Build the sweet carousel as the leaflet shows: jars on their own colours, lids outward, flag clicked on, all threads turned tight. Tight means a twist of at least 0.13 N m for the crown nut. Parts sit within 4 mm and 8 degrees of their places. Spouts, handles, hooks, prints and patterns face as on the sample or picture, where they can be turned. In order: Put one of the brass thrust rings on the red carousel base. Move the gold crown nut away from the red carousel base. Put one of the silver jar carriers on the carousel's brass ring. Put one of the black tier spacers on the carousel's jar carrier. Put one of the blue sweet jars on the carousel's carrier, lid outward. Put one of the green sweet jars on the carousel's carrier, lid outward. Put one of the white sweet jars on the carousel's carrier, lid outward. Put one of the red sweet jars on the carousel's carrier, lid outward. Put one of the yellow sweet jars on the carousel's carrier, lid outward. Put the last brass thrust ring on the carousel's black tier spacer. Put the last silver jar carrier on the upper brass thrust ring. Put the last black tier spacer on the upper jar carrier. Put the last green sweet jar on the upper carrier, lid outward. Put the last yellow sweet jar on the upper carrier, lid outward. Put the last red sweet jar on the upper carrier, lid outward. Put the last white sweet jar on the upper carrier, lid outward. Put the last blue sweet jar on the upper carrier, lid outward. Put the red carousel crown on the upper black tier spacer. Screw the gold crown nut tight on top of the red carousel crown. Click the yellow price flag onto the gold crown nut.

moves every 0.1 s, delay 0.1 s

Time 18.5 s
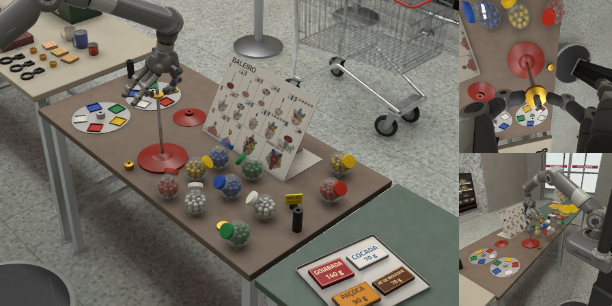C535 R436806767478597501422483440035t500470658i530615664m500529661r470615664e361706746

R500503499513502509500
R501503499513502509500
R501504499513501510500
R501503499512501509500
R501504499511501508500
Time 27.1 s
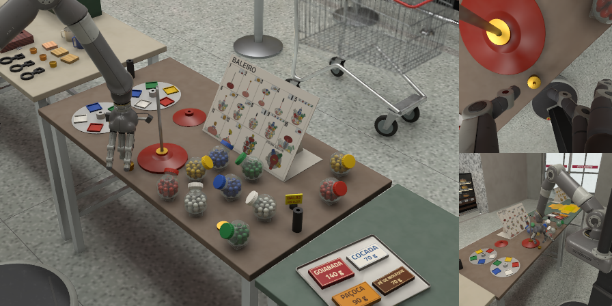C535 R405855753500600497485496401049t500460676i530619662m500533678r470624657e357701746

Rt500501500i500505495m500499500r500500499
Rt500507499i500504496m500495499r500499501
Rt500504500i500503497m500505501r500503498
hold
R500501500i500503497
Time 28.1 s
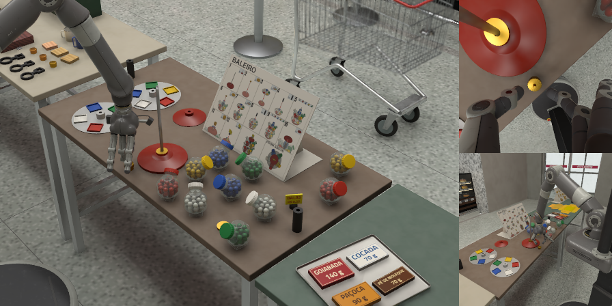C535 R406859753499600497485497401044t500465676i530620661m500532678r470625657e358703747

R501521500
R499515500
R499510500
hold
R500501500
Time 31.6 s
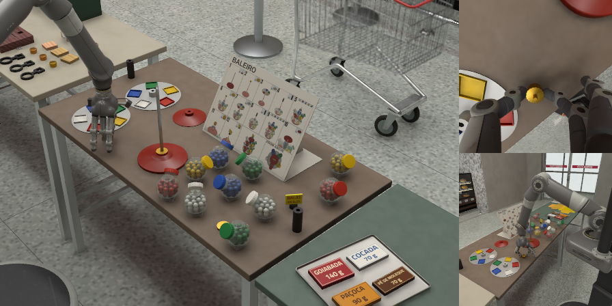C535 R381868799499600496485496401028t500472675i530595676m500524677r470595677e339712777

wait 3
Rt500511497m500482494
Rt500499500m500499500
Rt500499500m500501500
Rt500498500m500502500
Rt500497500m500503500
Rt500495500i500508496m500506500r500508496
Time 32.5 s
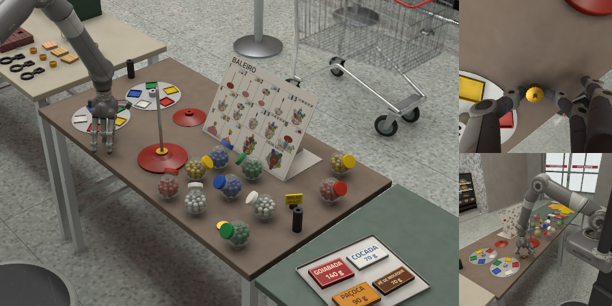C535 R381869799500600497485497401034t500469675i530595676m500527678r470595677e340713777

Rt500495500i500516491r500517491
Rt500498500i500517490r500517490
Ri500516490r500515490
Ri500512492m500501500r500512491
Ri500510492r500511491
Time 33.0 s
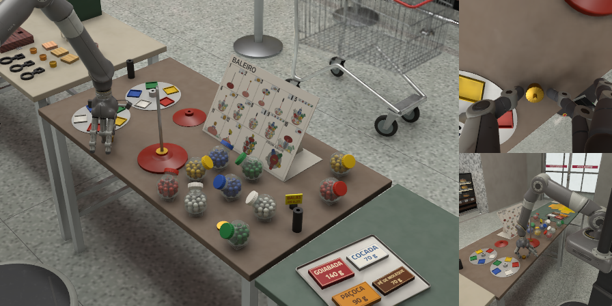C535 R381869799499600497485496401044t500465675i530616664m500532678r470615665e340713777

Ri500507494
Rr500504496
hold
hold
R500495500t500498500m500502500
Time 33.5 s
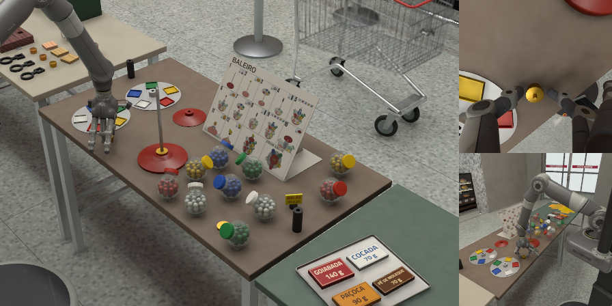C535 R381869799499600497485496401044t500465675i530624657m500533678r470624657e340713777

R499489500
R499480503500500501500e496485493
R498475507500501503500
R495478518500503506500
R491486529500505510500
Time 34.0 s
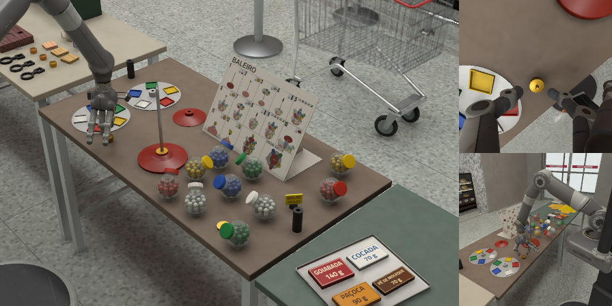C535 R380860801496600497484496401047t500464675i530624657m500534678r470624657e339708774

R488493541501507515500
R487497548502509518500
R486498550502509518500
R485499550503509518500
R487499543504508516500
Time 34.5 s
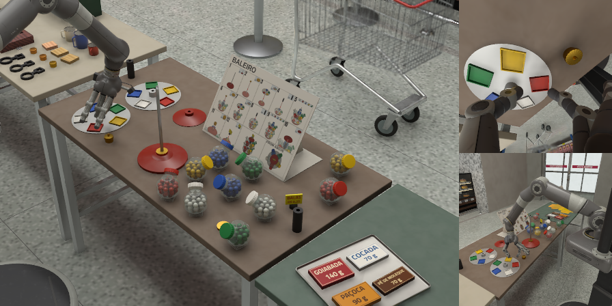C535 R372856826468595501471491405048t500463675i530624657m500535678r470624657e343718778

R491500534504506513500
R493500523503504509500
R495500514502503505500
hold
R500500501
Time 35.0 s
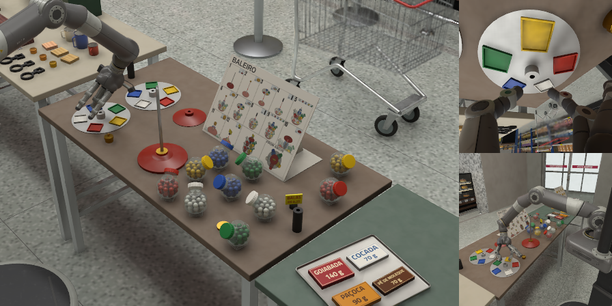C535 R367856840452587509464489407048t500463675i530624657m500535678r470624657e348732780

hold
hold
hold
R500505501
R501511501
R501515501500501500500
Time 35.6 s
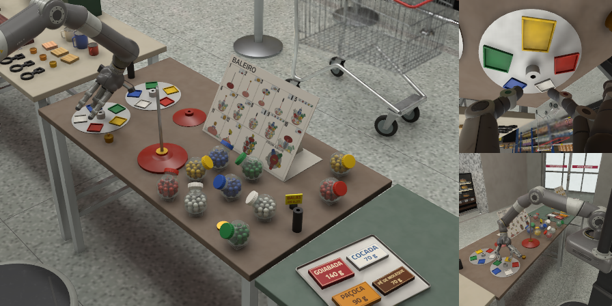C535 R367856841452587509464490407048t500463675i530624657m500535678r470624657e348733780

R501516501
R500516500
R500515500
R500514500
R500511500
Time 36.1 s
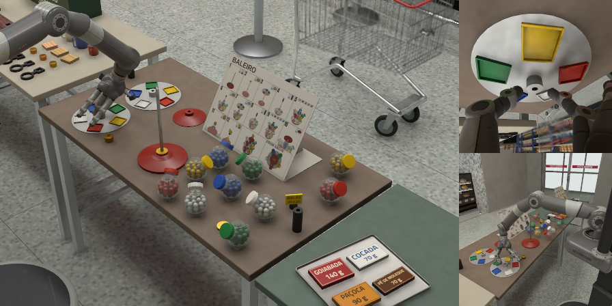C535 R368866841452587509463490408048t500463675i530624657m500535678r470624657e350741781

R500506499
R500502500
hold
Rt500499501
hold
hold
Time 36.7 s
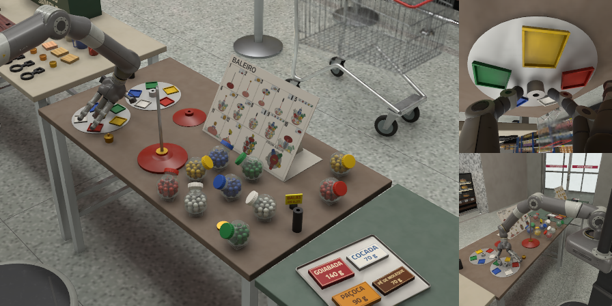C535 R368868841452587510463491407047t500464675i530624657m500535678r470624657e350742781

Rt500504501m500495500
hold
Rt500505500m500495500
Rt500506500m500495500
Rt500506500m500495500
Rt500506500m500499500
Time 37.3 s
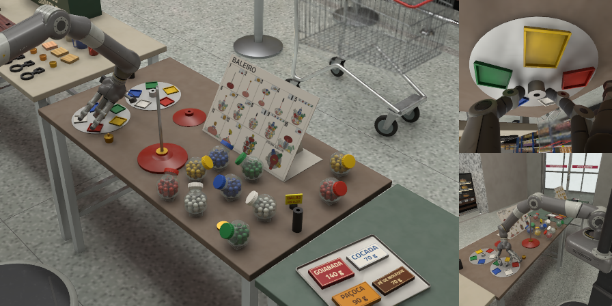C535 R368868841452587510463491407036t500469676i530624657m500529678r470624657e350742781

Rt500505500m500501500
R499501499t500505500
Rt500505500
Rt500501500m500498500
Rt500509497i500497503m500485496r500497503
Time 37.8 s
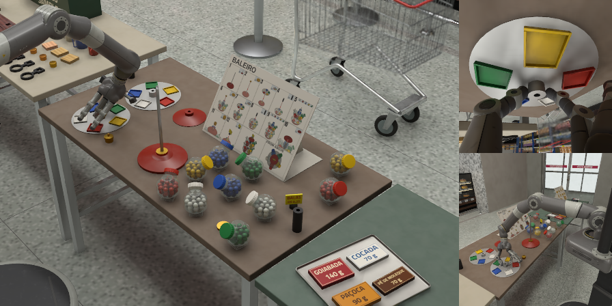C535 R368868841452587510463490408031t500475676i530624657m500530678r470624657e350742781

Rt500517493i500493506m500471489r500494505
Rt500523490i500493506m500463484r500493506
Rt500520491i500492506m500468486r500492506
R500497500t500514495i500492506m500476492r500492506
R500492499t500509497i500492506m500484495r500492506
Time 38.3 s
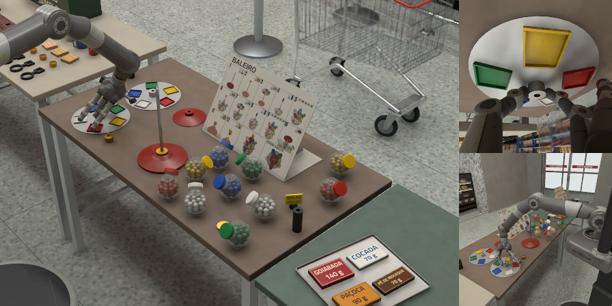C535 R368868841452587510463490408027t500477675i530615664m500527678r470616664e350742781

R502482498t500510496i500492505m500482494r500492505
R506469495500501500500t500513495i500492505m500479492r500492505e503475491
R512458488500503500500t500516494i500492505m500475491r500492505e505466486
R518452481500505500500t500518493i500492504m500472489r500492505
R521449477500506501500t500521492i500495503m500469487r500492504
